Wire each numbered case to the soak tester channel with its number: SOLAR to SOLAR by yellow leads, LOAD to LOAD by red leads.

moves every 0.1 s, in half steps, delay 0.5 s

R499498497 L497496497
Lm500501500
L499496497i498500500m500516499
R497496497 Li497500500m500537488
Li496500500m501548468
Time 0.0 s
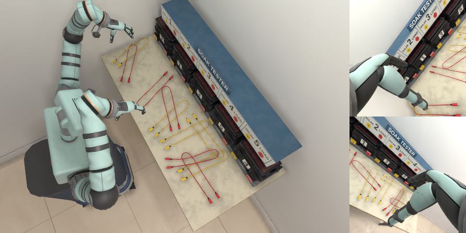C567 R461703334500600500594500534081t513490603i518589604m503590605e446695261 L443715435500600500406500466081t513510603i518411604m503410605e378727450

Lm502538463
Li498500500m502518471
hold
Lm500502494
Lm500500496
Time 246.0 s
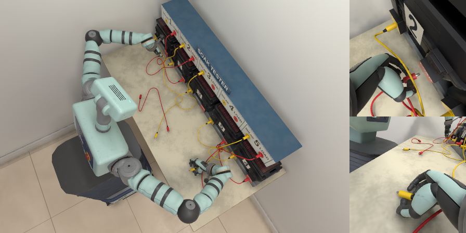C567 R530818302448582476458500591013t515522590i515557591m506537562e517749248 L485805479561575474541443429002t514472590i517453592m506462551e394752466

Rt499501501 L503496503
L506496502
L506498502
Ri499500500 L506498502
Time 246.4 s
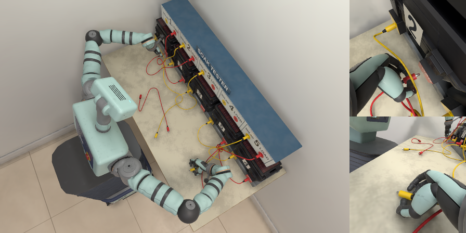C567 R530819302448582476458500591013t515522590i515557591m506537562e517749248 L486806480561575474541443429002t513472590i516453592m506462552e395753466

Rt498500500 L506496502
Lt504484492i503515490
Lt505482490i504517488
Lt505480488i504519486
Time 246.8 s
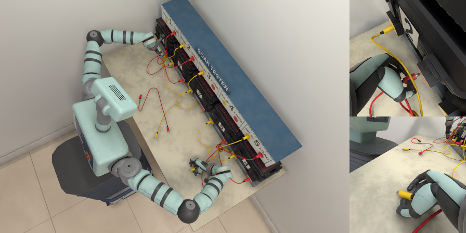C567 R530818302448582476458500591012t515522591i515557592m506537562e517749248 L487806481561575474541443429002t513472590i516453592m506462552e396753466

Lt506478486i505520484
Lt506476484i505522482
Ri499501501 Lt506475483i505523481
L499496497
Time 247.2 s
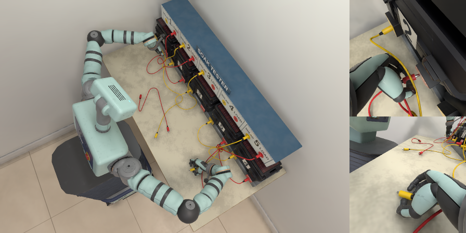C567 R530818302449582476458500591012t514522590i514557591m506537562e517749248 L488806481561575474541443429002t512472590i516453592m506462552e397753466

L495496496
L495496491t506477485i505522483
L496496489t506480488i504519487m500500499
Lt505484491i503515490
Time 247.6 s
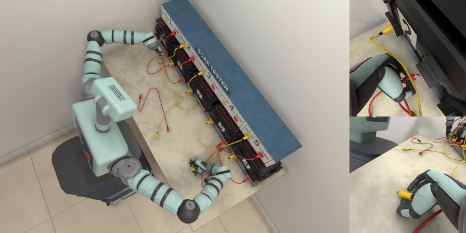C567 R530818302449582476458500591012t514522590i514557591m506537562e517749248 L488806481561575474541443429002t512472590i516453592m506462552e397753466

L499496497t505486493i503513492
Rt498500501 L499496497t504486493i503513492
Lm500500501
hold
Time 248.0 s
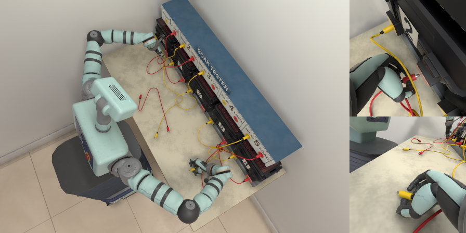C567 R530818302448582476458500591012t514522590i514557592m506537562e517749248 L487806480561575474541443429001t511472591i516454592m506462552e396753466

Ri499501500
hold
L498496499
L497494501
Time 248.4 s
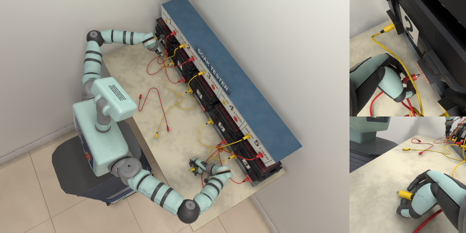C567 R530818302448582476458500591012t514522591i514557592m506537562e517749248 L487806479561575474541443429002t513472591i515454592m506462551e396753466

hold
Rt498499500 L502496501
L506496502
L507496503
L506496502
L506496502
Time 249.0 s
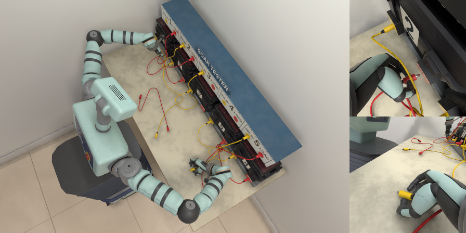C567 R530818302448582476458500591012t514522591i514557592m506537562e517749248 L487805480561575474541443429002t512473591i515454592m506462552e396753466

Lt504483491i503515490
Lt505481489i504517488
Lt506479487i505519485
Lt507477485i505521483
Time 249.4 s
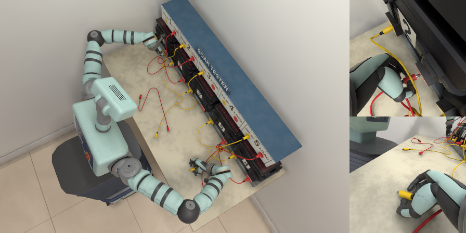C567 R530818302448582476458500591013t514522590i514557591m506537562e517749248 L488805480560575474541443429002t512472591i515454592m506462552e397753466

Lt507474482i506523480
L503496499500496500500
L502496496500492500500
L500496496500490500500
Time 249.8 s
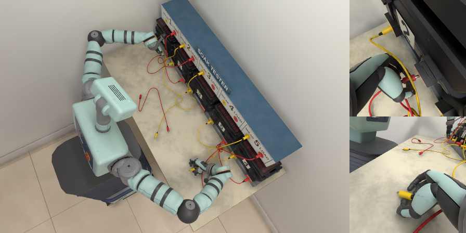C567 R530818302449582476458500591013t514522590i514557591m506537562e517749248 L488805481561575474541443429002t511472591i516454592m506462552e397753466

L500494496500488500500
L500494496500490500500
L502494496
hold
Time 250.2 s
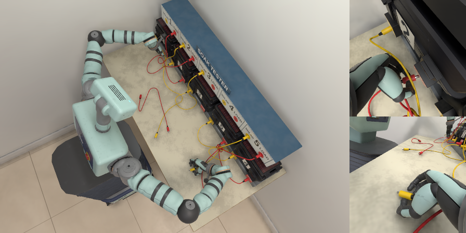C567 R530818302449582476458500591013t514522590i514557591m506537562e517749248 L488805481561575475542443430001t510472591i515454592m506462552e398753466

L501496498
Ri499500501 L502498501
L502500501
hold
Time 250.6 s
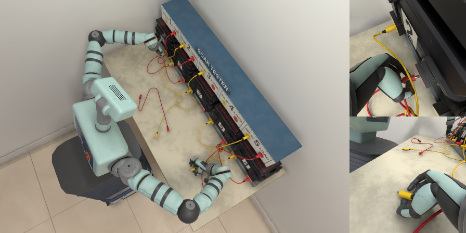C567 R530818302448582476458500591013t514522590i514557591m506537562e517749248 L489805480562575479547443433001t510471591i516454592m506462552e398753466

L503496499
Rt499500501
hold
hold
